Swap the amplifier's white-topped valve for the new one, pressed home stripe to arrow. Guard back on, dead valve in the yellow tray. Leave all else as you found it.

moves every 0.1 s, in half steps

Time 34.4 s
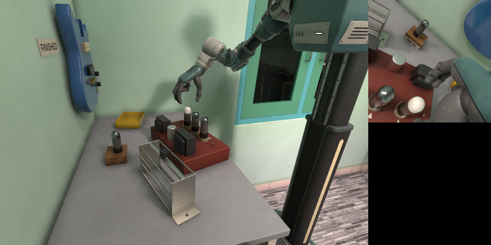C524 R504560444500600499404500471060t515509624i524584625m506584626r490540566l478539559e570528521

R501506502
hold
hold
R502518499t500504501i500497500m500497500
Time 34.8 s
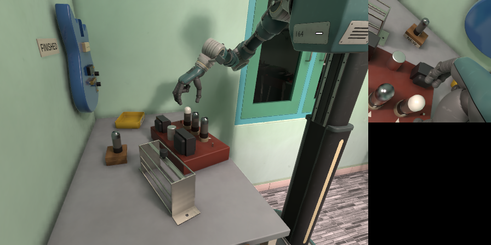C524 R504561445500600499404500470060t515509624i524584625m506584626r490540566l478539559e570528522

R502538499t500506501i500495500m500495500
R502556499t500505500i500495500m500495500
R500558497t500503500i500495500m500494500
R500552497t500503500i500495500m500494500
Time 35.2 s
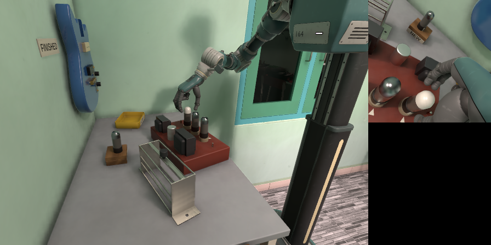C524 R503571445500600500404500471048t515515625i524578625m506579626r490540566l478539559e574530521

R503540498t500504500i500495500m500494500
R504522499t500504500i500495500m500494500
Rt500504500i500495500m500494500
Rt500505500i500495500m500494500
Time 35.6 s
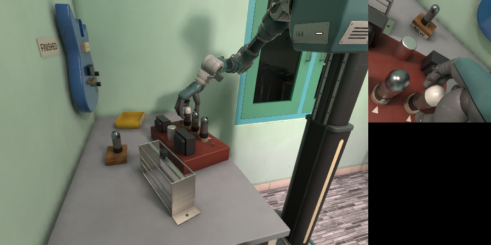C524 R503577445500600500404500471037t515519625i524572626m506571626r490540566l478539559e576532520

Rt500505500i500495500m500497500
Rt500505500i500495500m500500499
Rt500505500i500494500m500500499
R503500498t500506500i500499500
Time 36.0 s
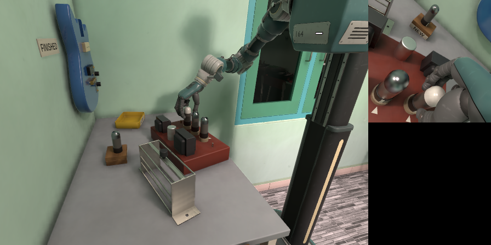C524 R503576445500600500404500471028t515525625i524567626m506570625r490540566l478539559e575532520

Rt500506500
Rt500505500
Rt500506498i499494498m500497499
Rt501518494i498487497m500490497r500500498l500500498
Rt503529488i498481494m499484494r500500497
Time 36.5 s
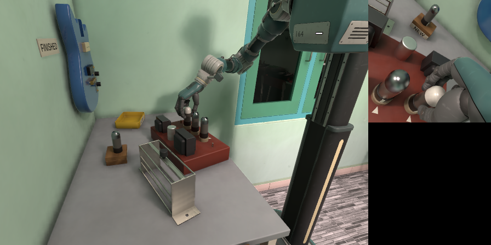C524 R503577444500600500404500471022t515530624i524566626m506568625r490540565l478540558e575532520

R502498499t504532486i497481494m499484494r500500497l501500497
Rt504532486i497481494m499484494r500500497
Rr500500497l501501498
Rr500500497l500501498
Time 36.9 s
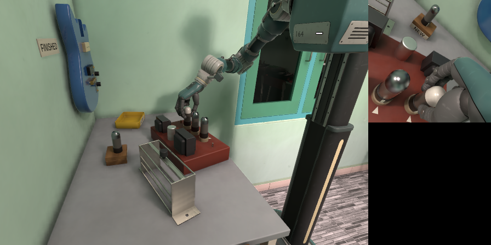C524 R503577444500600499404500471020t515531624i524565626m505568625r490540561l479540555e576532520

R500498500r500500497l500500498
Rt503532486r500500497l500500498
hold
R501498502r500501498l500501498
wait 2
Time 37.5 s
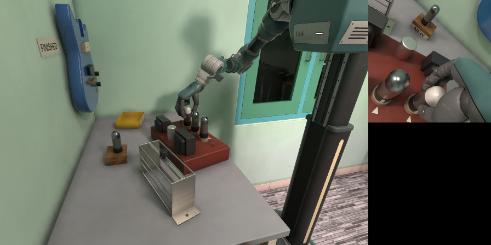C524 R503577444500600499404500470021t515531624i524565626m505568625r491541557l478541552e576532520

R500488500r499501499l500501499
R500480500
R500472500501502502500
R504470499m500484493r500502499
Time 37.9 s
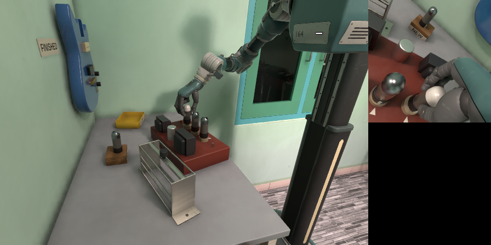C524 R503574445500600500404500471020t515531624i524565626m505568625r490541556l478542551e575531520

R503468498
R502468499
R502478499
hold
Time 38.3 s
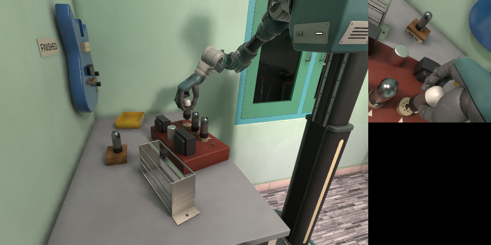C524 R503568445500600500404500471020t515531624i524565626m506568625r490543556l478542551e573530521

R503498498
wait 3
R502500496
R504500495
hold
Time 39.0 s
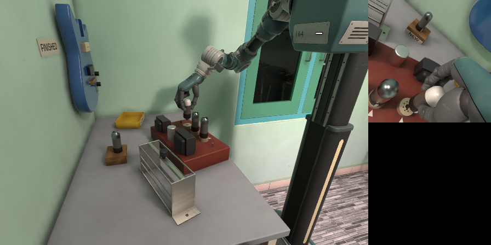C524 R503568445500600500404500471020t515531624i524565626m506568625r490543556l478542551e573530521

hold
hold
R500480500500502500500t502525490i497485495m500488495
R491458504500506500500t502520493i498488496m500490496
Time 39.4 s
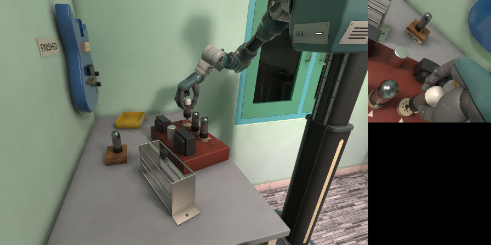C524 R503566445500600500404500472021t515530624i524565626m506568625r490543556l478542551e573530521

R466442515500510500500t501516495i498490497m500492497
R439442524500514500500t501514496i499491497m501494498
R417458535502518499500t501512497i499492498m501495498
R406480538502518499500t501511497i499493498
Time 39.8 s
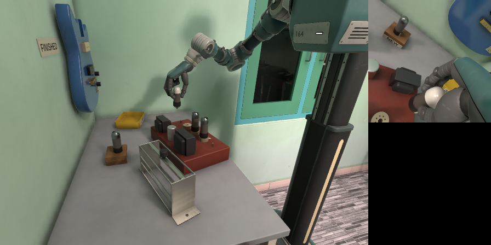C524 R490556450501600500402501482022t515529625i524564626m507568625r490543556l478542551e565528519

R402500541501518502500t501510497i499494498m500496498
R403510543501516502500m500496499
R404516542501516502500t501509498i499495499
R404522542501518502500m500497499
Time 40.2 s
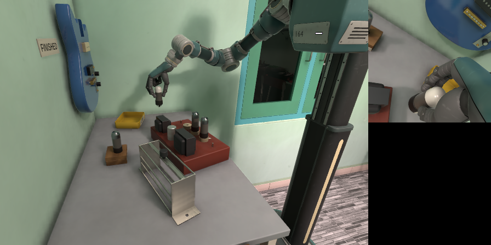C524 R469558459501600500400501494023t514529624i524565626m507568625r490543556l478542551e557528514

R405528539501518502500t502509498
R406532540501518502500
R406534540501516502500t502508498r500500501
R406538540501518502500
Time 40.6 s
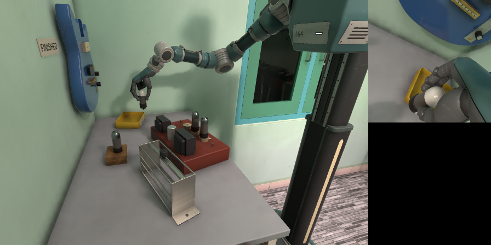C524 R449565468501600500400501506023t515529625i524565626m507568625r490543556l478542551e548528506

R408540539501518502500l500499501
R411544537501516502500
R418544534502516503500
R432542529502514503500
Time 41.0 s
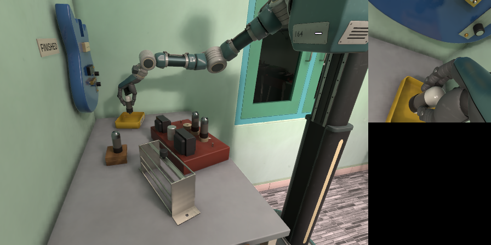C524 R431574475501600500402501518023t515529624i524565626m507568625r490543557l478541552e537526494

R455536520502510503500
R477530509
R495518504501502502500
hold
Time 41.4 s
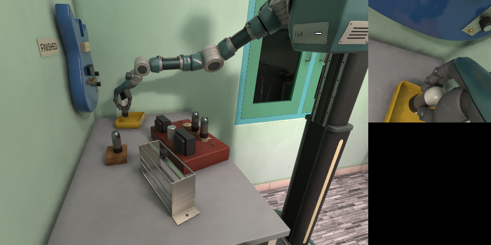C524 R426579478501600500402501522023t515528624i524565626m507568625r490543557l478541552e532524488

hold
R503498498
R503502498
R503516498i499495499r500500501
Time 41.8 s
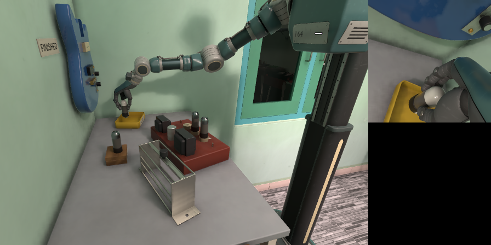C524 R426579478500600500402500522023t515529624i524565626m507568625r490543557l478541552e533524488

R504534499t501507499m499498500
R503542498l501500501
R503542498r500499501
R503532500i499496498
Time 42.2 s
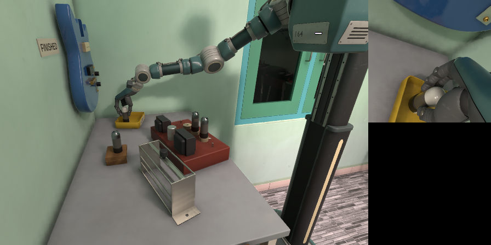C524 R426588478501600500402501522023t515528625i524565626m506568625r490542558l478541553e532525485

R505524504
R507514513i499496499
R510514525
R513518532
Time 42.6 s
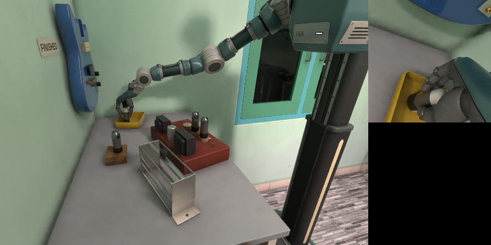C524 R426591481500600500402500522023t515529625i524564625m506568625r490542558l479541553e532525484

R512520531
R514522529
R514528529
R510524525
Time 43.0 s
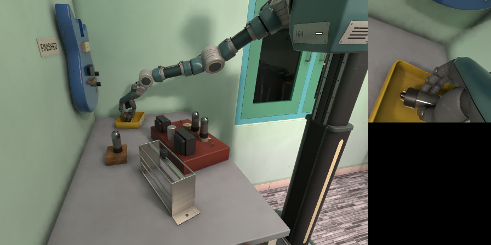C524 R428594487500600500402500522023t515529625i524564626m506569626r490542558l479541553e533525486

R512524523
R510518520t501507498i499495499m500497499
R512518521t500504499l500500501
R512520513t500505499
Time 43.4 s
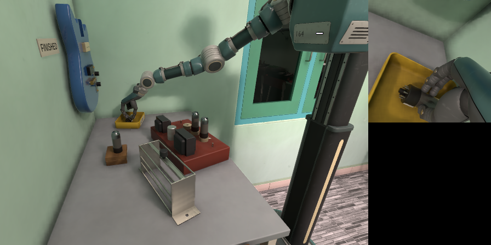C524 R428596491499600500402499522019t516531624i524564625m506566625r490542559l478541553e532524486

R511518509
hold
hold
R507510500t501504499i500497499
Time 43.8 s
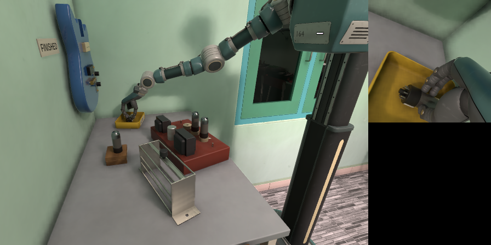C524 R428596491499600500402499522019t515531624i523564625m506566625r490542559l478541554e532524486

R503504498t500501500i500499500m500499500
R503504498t500499500i500501500m500501500
Rt500499500i500502500m500502500
Rt500498500i500503500m500503500
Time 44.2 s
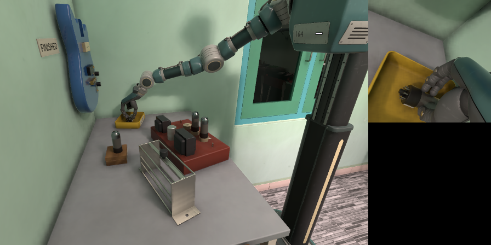C524 R428597491500600500402500522023t515529624i524565625m506568625r490542559l478541554e532524486

R506498498t500498500i500503500m500503500
R509480496500498500500t501494500i500507500m500506500r500500501l500500501
R512458489500492500500t501487500i500512500m500511500r500500503l501498503
R514446458500480500500t500484500i500515500m500515500r500500504l500499504e522504534
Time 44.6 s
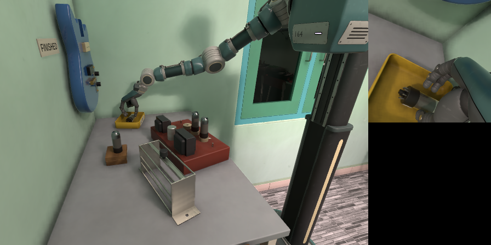C524 R429592490500600500402500518042t516519624i524576626m506577625r490542561l479540556e534525489

R515446425500470500500t500487500l500499504
R515452401500462500500m500504500r500500502l500500502
R513458395500460500500r500500502l501500501
R513462395500460500500l501500501
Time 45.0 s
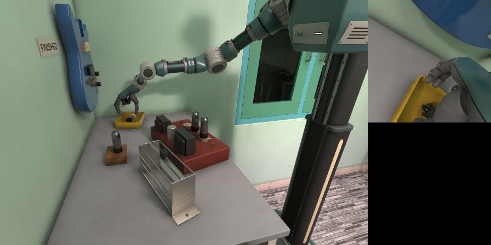C524 R431583471500600501400500492060t515509624i524584625m506584625r490542564l479540558e537526492

R513464395499462498500
R515466393497462500500r500499501
R515468393498462501500
R515470393500460500500r500499501
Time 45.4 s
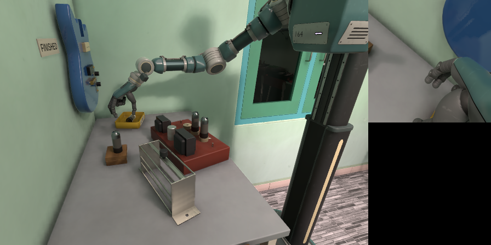C524 R434577449500600500406500465060t515509624i524584625m506584625r490541565l479539559e535527488

R513470395500460500500r500499501
R512472393500460500500
R515472393500462500500
R513474392499462498500
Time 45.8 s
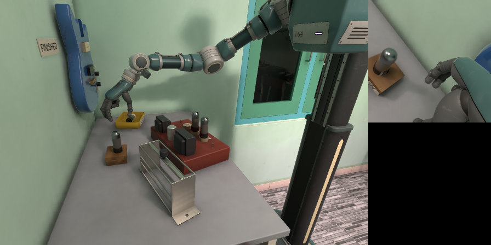C524 R436571428500600500420500441060t515509624i524584625m506584625r490540566l479539559e530525479

R515478393499462498500
R512480397500462500500
R512486407500466500500
R511498433500476500500
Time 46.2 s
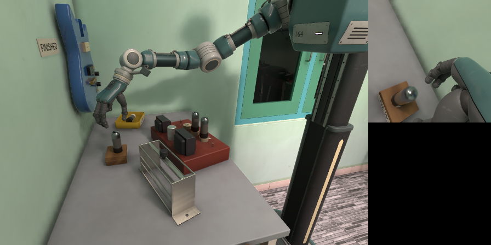C524 R438568408501600500437501422060t515509624i524584625m506584625r490540566l479539559e525520467

R509510461498486501500
R505510487
hold
R502500499500500500500
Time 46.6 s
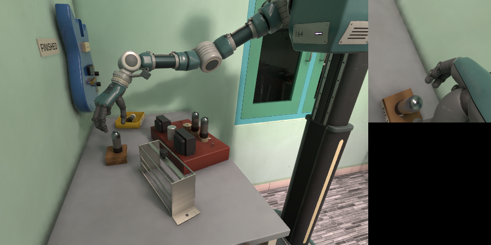C524 R438570405500600500440500420060t515509624i524584625m506584625r490540566l479539559e524520463

hold
R503498498
R504500499t500503500i500497500m500497500
R507518500t500505500i500495500m500495500
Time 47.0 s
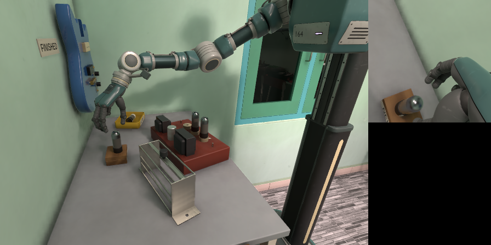C524 R438570405500600500440500420057t516510624i524582625m506583625r490540566l479539559e524520463

R509538499t500505500i500495500
R508554497t499505500i500495500m500496500
R505558496t499504500i500495500m500495500
R503552498t500504500i500495500
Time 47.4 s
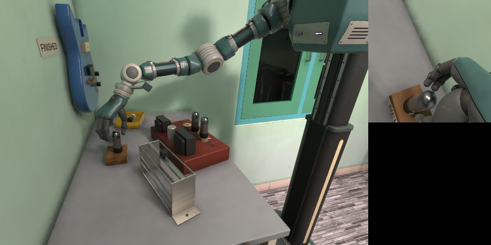C524 R439581404500600500440500420045t515516624i524575626m506576625r490540566l479539559e526522460

R504542499t500504500i500495500m500496500
R504522499t500504500i500495500m500496500
Rt500504500i500495500m500496500
Rt500504500i500495500m500496500
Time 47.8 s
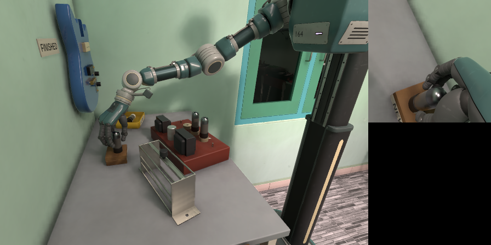C524 R439585404500600500440500420034t515521624i524569626m506571625r490540566l479539559e526522457

Rt500504500i500494500m501496500
Rt500504500i500494500m501496500
Rt500505500i500494500m500496500
Rt500505500i500494500m500496501
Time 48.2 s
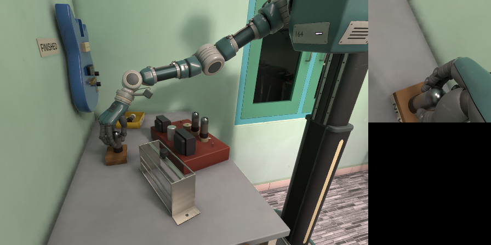C524 R439585404500600500440500420025t515525625i524563626m506566625r490540566l479539559e526522457

Rt500500499i500499500m500496501
Rt500499499m500495500
Rt501512498i499493498m500496498r500500499
Rt502522495i498488497m499494497r500500497l500500497
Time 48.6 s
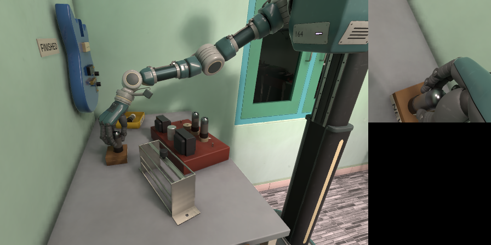C524 R439585404500600500440500420023t515525624i524561626m507564625r490540565l479539559e526522457

Rt502523495i498489497m499494497
Ri498489496m500492496r500500497
Rt502520494r500500497l501501498
Ri498488496m500491496r500500497l501501498
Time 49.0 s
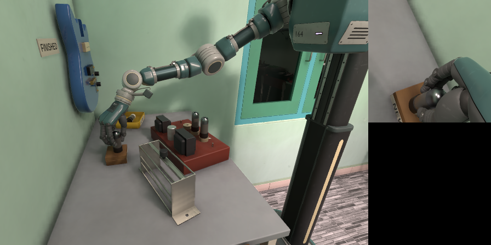C524 R439585404500600500440500420021t515526625i524561626m507565625r490540561l479540555e526522457

Rt502521494r500500497l500501498
hold
R504496499r500501497l500500498
Rt503522493i497488496m499490496l500501498
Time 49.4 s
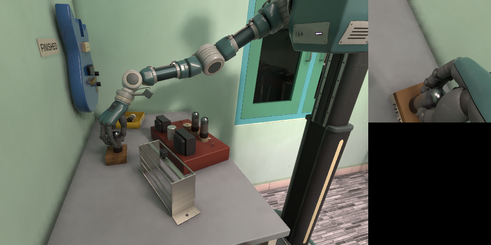C524 R439585404500600500440500420021t514526625i524561626m506565625r491540558l479541553e526522457

hold
Rr499501499l500501498
hold
R504490499t503523493i498486495r499501499
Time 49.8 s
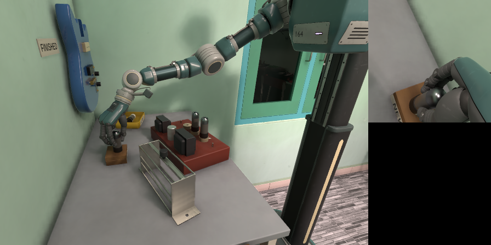C524 R439585404500600500440500420021t515527624i524562626m506565625r490541557l478542551e526522457

R504476499r500501499
R507458503500502500500t503524492m500489496r500502499
R516442508500508500500e503504545
R533432518500514500500t503525492i497486495
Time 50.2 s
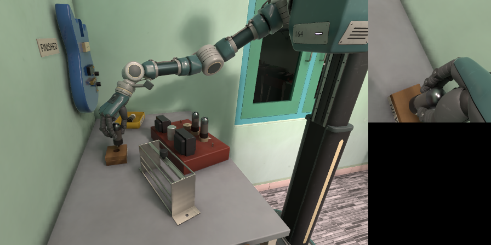C524 R441576406500600500437500422021t515527624i524561626m506565625r490543556l478542551e527523463

R554426530500518500500t503526491i497485494m500488495
R571430540500520500500
R580436546500522500500
R585446550500522500500
